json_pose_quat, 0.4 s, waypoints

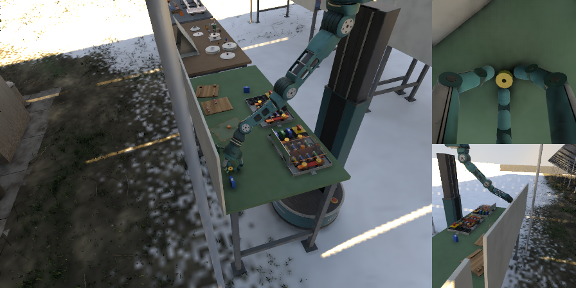R 650 19 868, 17 2 -98, -93 -31 -17, 34, tips 0 -25 153, 22 13 153, -22 13 152. Base. Camera 1022 815 1890, -26 -68 -69, -89 44 -9
{"arm": {"position": [0.650, 0.019, 0.868], "rotation": [0.061, -0.807, 0.583, -0.064], "gripper": 0.034, "thumb": [0.000, -0.025, 0.153], "index": [0.022, 0.013, 0.153], "middle": [-0.022, 0.013, 0.152]}, "base": [0.000, 0.000, 0.000]}

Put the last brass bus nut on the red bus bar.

{"arm": {"position": [0.649, 0.019, 0.867], "rotation": [0.061, -0.808, 0.583, -0.064], "gripper": 0.025, "thumb": [0.000, -0.019, 0.153], "index": [0.017, 0.010, 0.153], "middle": [-0.019, 0.010, 0.153]}}
